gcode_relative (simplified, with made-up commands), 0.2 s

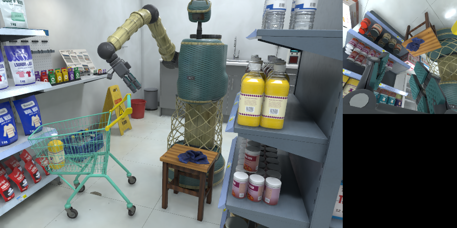R 848 -87 950, -32 52 -79, -85 -53 -1, 55. Base. Camera 1943 591 1195, -88 -38 -29, -40 92 2

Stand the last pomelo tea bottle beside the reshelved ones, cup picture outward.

G91 G1 X0.0 Y-45.2 Z-18.6 A-3.5 B-2.3 C5.2 S55.1
